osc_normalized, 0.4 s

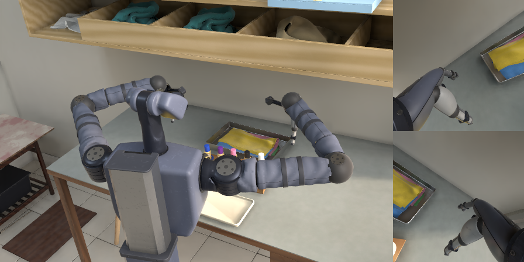R 481 -414 180, -1 1 -100, 93 -38 -2, 96, tips 15 -12 123, 24 104 125, 6 106 125, -10 40 66, -21 39 59. L 603 121 177, 2 -1 -100, -98 18 -2, 96, tips 15 12 123, 24 -106 124, 7 -107 126, -10 -41 66, -22 -39 60. Base. Camera -1021 -513 1128, 81 28 -52, 27 -96 -10

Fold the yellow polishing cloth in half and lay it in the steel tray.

[-0.302, -0.219, 0.037, -0.006, -0.021, -0.094, -1.00, 0.000, 0.000, 0.000, 0.000, 0.000, 0.000, 0.000, 0.000, 0.000, 0.000, 0.000, 0.000, 0.000, 0.000, 0.000, -0.216, 0.359, 0.039, 0.005, 0.018, 0.138, -1.00, 0.000, 0.000, 0.000, 0.000, 0.000, 0.000, 0.000, 0.000, 0.000, 0.000, 0.000, 0.000, 0.000, 0.000, 0.000, 0.000, 0.000, 0.000]
